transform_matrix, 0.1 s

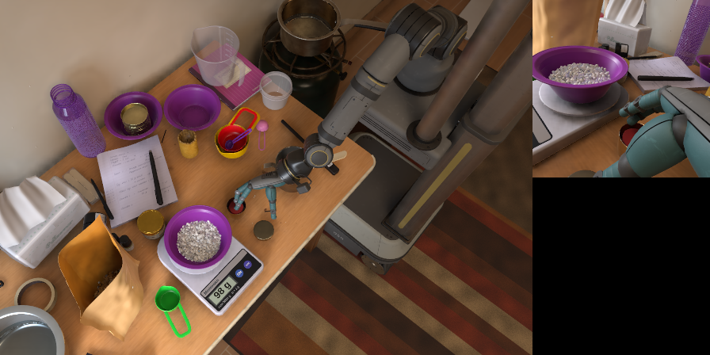R 130 588 75, -25 55 -80, 90 44 2, 79, tips 12 -7 104, 18 85 105, 3 85 105. Camera -147 922 1121, 27 -36 -89, -75 -66 4
matrix: -0.363 0.897 -0.251 0.130 0.709 0.441 0.550 0.588 0.604 0.022 -0.797 0.075; gripper: 0.079; thumb: 0.012 -0.007 0.104; index: 0.018 0.085 0.105; middle: 0.003 0.085 0.105

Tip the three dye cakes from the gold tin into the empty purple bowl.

matrix: -0.221 0.965 -0.141 0.140 0.739 0.260 0.621 0.583 0.636 0.032 -0.771 0.072; thumb: 0.013 -0.006 0.105; middle: 0.003 0.086 0.105
